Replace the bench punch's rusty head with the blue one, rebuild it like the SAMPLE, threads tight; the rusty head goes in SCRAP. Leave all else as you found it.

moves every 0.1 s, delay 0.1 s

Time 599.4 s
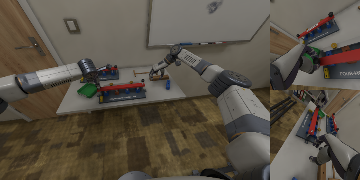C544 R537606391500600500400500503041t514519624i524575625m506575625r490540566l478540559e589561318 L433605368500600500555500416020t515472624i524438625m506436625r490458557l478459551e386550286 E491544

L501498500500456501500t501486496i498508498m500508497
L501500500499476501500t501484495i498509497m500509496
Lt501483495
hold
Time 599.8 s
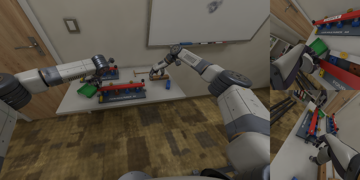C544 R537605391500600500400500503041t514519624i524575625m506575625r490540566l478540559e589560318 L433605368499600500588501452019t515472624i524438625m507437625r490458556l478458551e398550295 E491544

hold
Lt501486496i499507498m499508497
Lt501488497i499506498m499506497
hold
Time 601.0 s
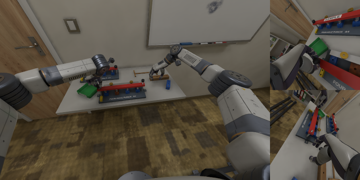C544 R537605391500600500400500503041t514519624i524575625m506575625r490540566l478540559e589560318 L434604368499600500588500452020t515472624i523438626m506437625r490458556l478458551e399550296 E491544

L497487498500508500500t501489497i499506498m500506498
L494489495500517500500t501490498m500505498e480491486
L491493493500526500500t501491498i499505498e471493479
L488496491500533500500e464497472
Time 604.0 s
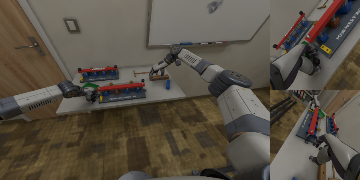C544 R537605391500600500400500503041t515520624i524575625m506575625r490540566l478540559e589560318 L421630358500600500480500402039t515480624i524426625m507427625r490460565l478460558e370561268 E491544

R480492502500522500500t500506499i500497500m500497499r500500499 L500484500
R472493502500531500500t500498500i500500501m500500501r500500501 L500476500l501501501
R466495502500537500500m500501500e510487495 L502465502500502500500
R466498502500539500500i500501500 L505456504500504500500e500481502
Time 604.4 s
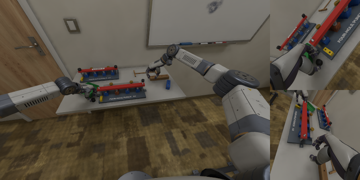C544 R528602392500600499407501537035t515523624i524573626m506573625r490540566l478540559e593559317 L421622358500600500480500402039t515480624i524426625m507427625r490460566l479461559e370559267 E491544

R465499502501540500500 L509449508500507500500e504478506
R465500502501539501500 L512445512500510500500e507478510
R465501502500539501500 L517450517499515500500e512483516
R465500503500540501500 L522459522500521500500e519488525
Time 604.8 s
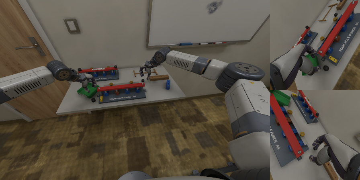C544 R514603393500600500440500580038t515521624i524574625m506574625r490540566l478540559e591552318 L425602362500600501468500405039t515480624i524426625m507427625r490460566l479461560e371551269 E491544

R464500504500541500500 L530473530500527500500
R464501504500542500500 L537487538500534500500
R465507504500541500500 L541502541500536500500
R468516503500538500500 L538515538500534500500
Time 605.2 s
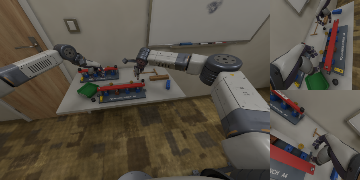C544 R499602394500600500493500600038t515521624i524574625m506574625r490540566l478540559e575547324 L438591375500600500433500426039t515480624i524426625m507427625r490460566l479461560e382549283 E491544

R474524502500530500500 L530529530500527500500
R483529501500520500500 L520542521501519500500
R492526500500511500500 L511547512501512501500
R497519500 L505542507501506501500e519519507
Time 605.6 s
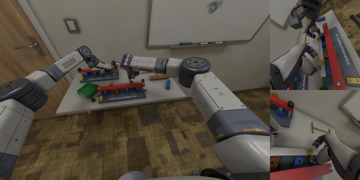C544 R490612394500600500530500595038t515521624i524574625m506574625r490540566l478540559e555551327 L449605386500600500411500454039t515480624i524426625m507427625r490460566l479461560e405557299 E491544

R500510500t500504500i500495500m500496500 L502530503501502500500e509513504
L500519501e503508501
Ri500495500m500496500 L499509500t500495500i500505500m500505500
Rt500503500i500495500m500496500 L499504500
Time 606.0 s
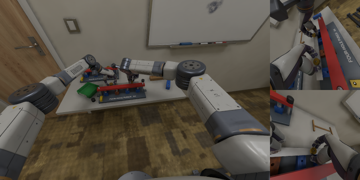C544 R490616394500600500532500595031t515524624i524569625m506570625r490540566l478540559e552554327 L450616388500600500410500457039t515480624i524426625m507427625r490460566l479461560e410564301 E491544

Ri500495500m500496500 Li500505500m500505500
Rt500503500i500495500m500496500 Lt500496500i500505500m500505500
Rt500503501i500499500m500496501 Lt500496500i500505500m500505500
Rt500503500m500496500 Lt500496500i500505500m500505500
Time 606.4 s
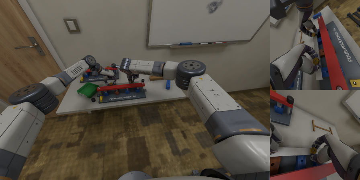C544 R490616394500600500532500595024t515527624i524565626m506566625r490540566l478540559e552554327 L450616388500600500410500457027t515476624i524433625m507434625r490460566l479461560e410564301 E491544

Rt500499500m500495500 Lt500495500i500505500m500505500
Rm500494500 Lt500495500i500505500m499500500
Rt500511497i499494498m500496498r500500499 Lt500500499i500505500
Rt501520495i498490497m500492496r500500497l501500497 Lt500493498i499503499m500504498
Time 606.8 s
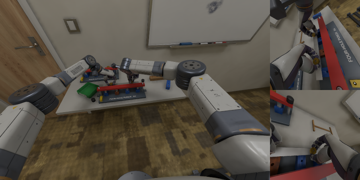C544 R490616394500600500532500595022t515526624i524565626m506562626r490540566l478540559e552554327 L450616388500600500410500457022t515473625i524438626m506436626r490460566l479461560e410564301 E491544

Rt502524492i498488496m499490494 Lt501482495i498507497m500510496r500500498l500499498
Rt502519494i499490497m499491496r500500497 Lt503473492i497511496m500513495r500500497l501500497
Rt502519494i499489497r500500497l500500498 Lt502479494i498509497m500510496r500500497l501500497
Rt502519494r500500497l500500498 Lt502478493i498510497m499511496r500500497l501500497
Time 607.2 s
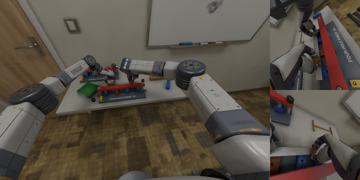C544 R490616394500600500532500595018t515530624i524564625m506561625r490540563l479540556e552554327 L450616387500600500410500457019t515471624i524439625m506437625r490460564l479461557e410564301 E491544

Rt502520494i498488497r500500497l500501498 Lt503476492i498511496m499513495r500500497
Lt502479493i498510496m499511495r500500497l500500498
Rt502521493i498488496m500491496r500501497l500501498 Lt503476492i498511496m500512495r500500497l500500498
Lt503473490i498512495m500514494l500500498
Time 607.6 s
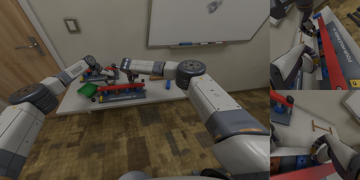C544 R490616394500600500532500595018t515530624i524564626m506561625r490540560l479541554e552554327 L450616387500600500410500457019t515471624i523439625m506437625r491460560l479461554e410564301 E491544

R499500501500498500500t503523492i498487496r500501498l500501498 L500501501500498500500t503472489i498513495r500499498l500499498
R499500501500489500500r499501498l500501498 L500501501500489500500m499514494
R500500501500478500500t503525491i498486495m500490495 L500501501500478500500r499499498l500499499
R500501501500472500500t503527490i498485495m500489495r500501499e525498499 L500501501500472500500
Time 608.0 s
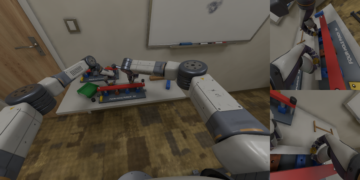C544 R490616394500600500523500597018t515530624i524564625m506561625r490541557l478542551e554554327 L450616388500600500415500448018t515471624i524439625m507437625r491459558l479460552e408564300 E491544

R499501501500471500500r500502499 L500500501500471500500
R499500501500471500500 L500500501500471500500r500498499l500499499
R499500501500471500500 L500501501501471499500t502476492i498511497m499513495
R500500501500471501500 L500500501501471499500t502481494i499508497m499510496l500499499e494480498
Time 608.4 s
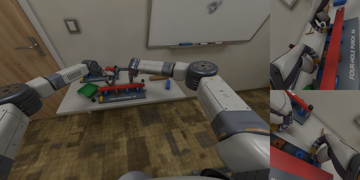C544 R490617394501600500482500598018t514530624i524564625m506561625r490543556l478542551e563555326 L450617388499600500442500418018t515471624i524439625m506437625r490458556l478459551e400560296 E491544

R500500501500471501500t503521493i498489496m500492496e514504498 L500501501500471500500t501485496i499506498m499508497
R499500500500468500500t501507498i499496499m500497499 L500501501499467500500t500495499i500502499m500503499e504492503
R499501500500464500500t501500500i500499500m500499500 L500501501499464499500t500499500i499500500m501500500r500501500l500501501
R499501500500462500500t500501500i500499500m500499500 L499501500500461499500t500499500
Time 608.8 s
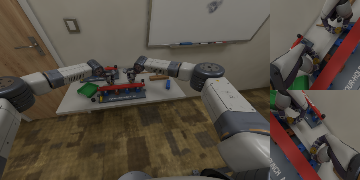C544 R489616394500600499442501581019t514529624i524564625m506562625r490543556l478542551e569556325 L450616388500600500483500402020t515472624i524439625m506436625r490457556l478458551e399553296 E491544

R499501500500462500500t500501500 L499501500500461500500i500501500
R499501499500460500500 L499501500500460500500
R500501499500458500500t500503499 L499501500500459500500e530496513
R500501499501460500500t500495499i500507499m500508499r500499501l500500501 L499500500500461500500t501506499i499492499m500494499r500500501
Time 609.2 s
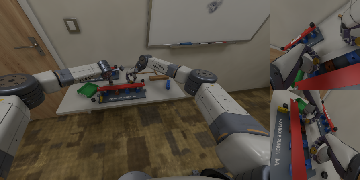C544 R489616395500600499408500539021t514527624i524565626m506562625r490543556l478542551e566563325 L450616388500600500537500407022t514473625i524438625m507435626r490458556l478459552e406553300 E491544

R500501499501474500500t500493499i500509499m500511499r500498504l500498504 L500500500500474500500t501507499i500489499m499492499r500500503l501501504
R500500499500489500500t501493500m500511500r500499503l500499503 L500500499500489500500t501506499i499489499m499493499r500501503l501501503
R501498500500497500500t501498501i500502501m500504501r500499506l501498505 L500499499500497500500t500501500i500496500m500497500r500501506l501502503
Ri500499501m500500501l500500503 L501498500i500500501m500500501r500501505l500501504
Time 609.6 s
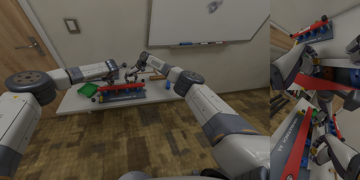C544 R489616394500600499400500509037t515521624i524573625m506573625r490542559l478541554e555565326 L450616388500600501564501423038t515480624i524427624m506428625r490459559l478460554e415553303 E491544

R500498500m500498500l500500503 L501498501i500502501r500500504
R500498501500505499500r500500502l500500502 L500498501500505500500m500501500r500500502l500499503
R500499501500520499500r500500502 L500499500500520500500r500500502l501500502
R500499500500534500500r500500502e539491497 L499500499500534500500t500499500
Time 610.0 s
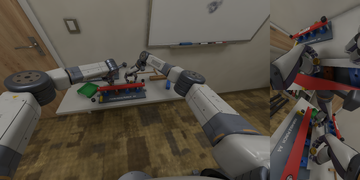C544 R489616394500600499401500513035t515522625i524572626m506572625r490541564l478540558e555565326 L450616388500600501560501420035t515479624i524429625m506428625r490460564l478461559e415552303 E491544

R501500499501540500500l501500501 L499500499500540500500
R500500499500540501500r500499501 L500499500500540500500
R499500499500538501500 L500500500500539500500
R499501500500538501500l500499501e503489500 L500501500500538500500e485502491
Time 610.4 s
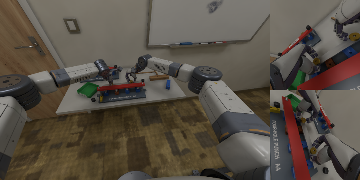C544 R490615394500600500422500563035t515522625i524572626m506572625r490540566l479540559e568560325 L450615388499600500509500400035t515478624i524429625m506428625r490460566l479461560e403553298 E491544

R499501500500539500500 L499501500500538500500
R500501500500540500500 L499500501500539500500
R500500501500539500500 L500502500500539500500
R499500501500538500500 L499501501500538500500
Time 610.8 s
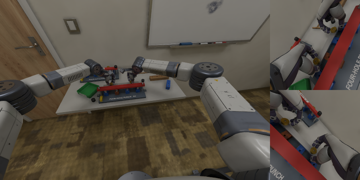C544 R490616394500600500466500594035t515522625i524572626m506572625r490540566l478539560e568555326 L450616388499600500456500410034t515478624i524429625m506428625r490460566l479461560e399556296 E491544

R500501501500540500500t500506500i500494500m500495500 L500502500500540500500t500496500i500505500m500505500
R500501500500541500500 L500501500500541500500
R500501500500536500500t500506499i500493499m500495500 L501501500500536500500i500505500m500505500
R499501500500521500500t500504500m500495500 L501501500500521500500t499497500i500504500m500505500
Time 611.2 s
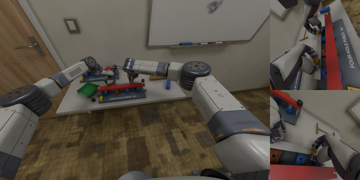C544 R489616394500600500521500598025t515527625i524567626m506567625r490540566l478539560e557555327 L450616388500600500416500446027t516475624i524433625m506433625r490460566l479461560e405564299 E491544

Rt501506498i499497499m500498499l501500499 L500501500501508500500t499497500i500503500
Rt502516496i499493498m500495498r500501498l501501498 Lt500498500m500501500
R500500500t503525491i498488496m500491495r500500497l501500497 L499501500t501487497i499506498m500504498r500500498l500499498
Rt503527490i498486495m500489495r500500497l501500497 Lt502478492i498511496m499510495r500500497l500500497
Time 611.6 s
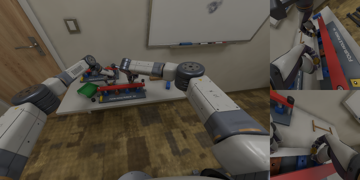C544 R489616394500600500532500595020t514529624i524564625m506564624r490540565l479539558e552556327 L450616388500600501409500458023t515473624i524436626m506436625r490460566l479461560e411565301 E491544

Ri498486496r500500497 Lt502474491i498513496m499512495l501500497
R500499501500494500500m499490496r500500497l500500498 L500500501500493500500t502474491i498514496m500513495r500500497l501500497
R500500501500479500500r500500497l500500498e519496500 L500500501500478500500i498514495r500500497e475494489
R500500501500465500500r500500497l500500498 L500500501500465501500t502475491m500511496l500500498
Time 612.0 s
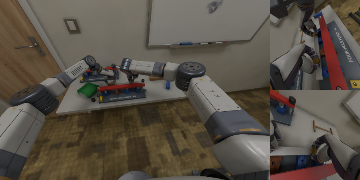C544 R489616394500600500526500597019t514530624i524564625m506563624r490540561l479539555e553556327 L450616388500600500413500451019t515471624i524437625m506438624r490460562l479461556e410565301 E491544

R500499501500460500500t503524491m500491497r500501497l500501498 L500500500500460500500t502478492i498511496m499509496r500500497l500500498
R500500501500460500500t503522492i498488496m500493497l500501498 L500500500500461499500t502482494i498509497m499507497l500500498
R500500501500461500500t503520494i498489497m500494498r500501498l500501498e522502497 L500500500500462499500t502485496i498507498m500506498r500499497l500499498
R500500501500462501500t502519494i498490497e518500496 L500500500500462500500t502487496m500505498e499486501
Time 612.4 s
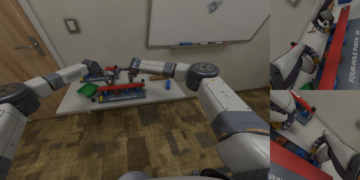C544 R489616394501600500473500596019t515530624i524563625m506563624r490541558l479540553e564556326 L450616388500600500450500413019t515471624i524437625m505438625r491460559l479461553e399560296 E491544

R500500501500462501500t502518494m500495498r499501499l500501499 L501500501500461500500l500499499e505501503
R500500500500462501500t501517495i498491497m500496498 L500501501500461499500t502488497r499499499l500499499
R500500501500461500500t501516495r499501499l500501499 L500500501500461499500t502485496i499509497m500507497
R500500501500461500500t501518494m500495498r500502499 L500500501500461500500t503478493i498511496m500509496r499499499l500499499
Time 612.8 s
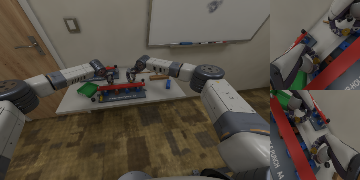C544 R489615394500600500427500569019t515529624i524564625m506563624r490542557l478541551e570558325 L450615388500600500502500400020t515472624i523437625m505438625r490459557l478459552e400557297 E491544

R500500501500460500500t501520493i498489496m500494498e478512502 L500500500500459500500i498511496r500498499
R500500501500458500500t501521493i498488496 L500500500500458500500t503476492i498512496m500510496
R500500500500466500500t500511497i499494498m500497499 L500500501500466500500t502488497i499506498m500505498r500499500
R499500500500481501500t499500500i500499500m500501500r500499500 L500500500499481500500t500501500i501500500m500500501r500501500
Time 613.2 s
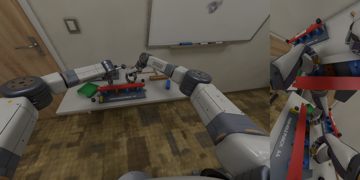C544 R489616394500600500402500519019t515529624i524564625m506563624r490543556l478542551e561564326 L450616388500600501555501416019t514471624i524438625m505438624r490457556l478458551e410556301 E491544

R499500500500493500500t500498500i500502500m500503500 L500500500499493500500t501502500i500498500m500498500
R500499500t500496500i500504500m500505500 L501499500t501504500i500496500m500496500r500501500
R500498500t500494500i500507500m500507500r500499502l500499501 L501499500500499500500t501505500i499493500m500493500r500501502l500501502
R500498500m500505501r500497503l500499503 L500498500500500500500i500493500m501492500r500502506l500501503
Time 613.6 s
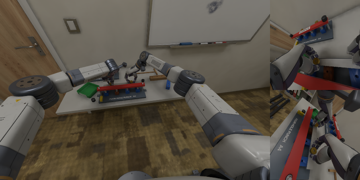C544 R489616394500600500400500508026t515526624i524567625m506567624r490542556l478542551e555565326 L450616388500600500564500423026t514475624i524434625m505434625r490458556l478458551e414557303 E491544

R500499500500510500500t500497500i500503500r500499506l501498506 L500499500500510500500t500502500i500496500m501495500l501503504
R500499500500526500500r500499504 L500499500500527500500l501501505
R501500499500538500500r500500503l500500503 L500500500500538500500r500500502
R500499499500540500500r500500502l500500502e529483497 L499500499500540500500r500500502l500500503e470500488
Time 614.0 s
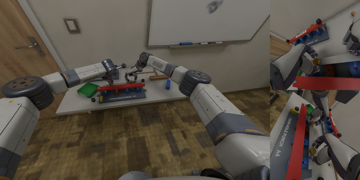C544 R489615394500600500405500531034t515522624i524572625m506571625r490540562l479539556e561564326 L450615388500600500544501410035t514478624i524429625m506428625r490460562l479461556e410557301 E491544

R499500499500539501500m501501500r500500502l501499502 L499500499500539500500r500500502
R499501500500539501500r500500502l501499502 L499500500500539500500r500500502l500500502
R499502499499539501500r500500502 L500501500500539500500r500500502
R500500500499539500500r500500502l500500501e493495502 L500501501500539499500e493507496
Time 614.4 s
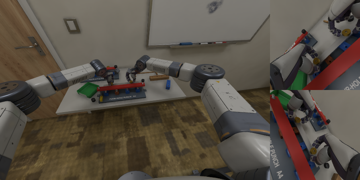C544 R489616394500600500435500576035t515522624i524572625m507572625r490540564l479539559e570557325 L450616388499600500490500401035t514478624i524429625m506428625r490460565l478461559e400558297 E491544

R500500501500540500500 L500501501500540499500r500500501
R500501501500541500500 L499501501500540500500
R499501501500541500500t500504500i500495500m500495500 L499501500500540500500t501496500i500503500m500504500
R499501500500541500500e467496504 L500501500500541500500i500504500
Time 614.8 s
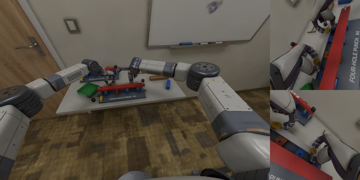C544 R489616394500600500493500600033t515523624i524571625m507571625r490540566l479539559e562556326 L450616388500600500434500425033t515477624i524430625m506429625r490460566l478461559e401564296 E491544

R500501500500541500500t500504500i500495500m500495500 L500501500500541500500t500496500m500504500
R500500500500528500500t500504500i500495500m500495500 L501501499501528500500t500497500i500504500m500504500
L501501499501512500500t500497500i500504500m500504500
Rt500505499i499498499m499498499 Lt500501500i500499500m500499500
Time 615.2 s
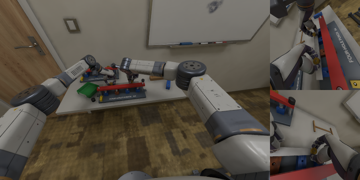C544 R489616394500600500532500595024t515526624i524565625m507565625r490540566l479539559e553555327 L450616388500600500410500456025t515474624i524434625m506434625r490460566l478461559e410566301 E491544

Rt501515496i499494498m499494497r500501498l500501498 Lt501494499i499501500m500501499r500500499l501500499
Rt502525491i498489496m499489495r500500497l501500497 Lt501486497i499505499m500505498r500500497l501500497
Rt503525491i498488496m500489495r500500497l501500497 Lt502478493i499509497m500509496
Rt503526491i498487496m500487495r500500497l501500497 Lt502477492i499510497m499509497r500500497l500500497
